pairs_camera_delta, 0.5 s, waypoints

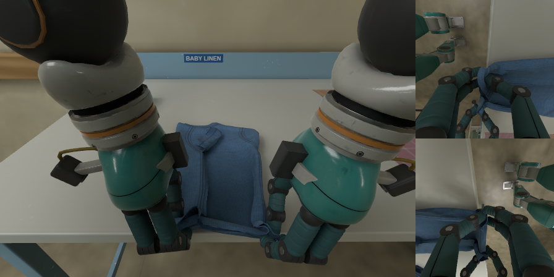R 84 118 235, -18 80 57, -1 58 -81, 0, tips 0 -6 143, 12 6 145, -12 7 146. L -40 110 242, 20 80 56, 0 -58 82, 0, tips 0 7 142, 12 -10 145, -12 -10 146. Base. Head 0 34. Camera 1058, 0 -83 -56

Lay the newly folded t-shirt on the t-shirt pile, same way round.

R: position x=+1 y=+5 z=+3 thumb thumb_x=+0 thumb_y=+9 thumb_z=-4 index index_x=+0 index_y=-7 index_z=-3 middle middle_x=+0 middle_y=-9 middle_z=-4 | L: position x=+0 y=+5 z=+2 rotation rx=+0.3 ry=+0.1 rz=+0.1 grip=+1 thumb thumb_x=+0 thumb_y=-11 thumb_z=-6 index index_x=+0 index_y=+11 index_z=-5 middle middle_x=+0 middle_y=+12 middle_z=-5 | base forward=+0 left=-1 turn_left=+0.0 | head pan=+0.0 tilt=-0.1
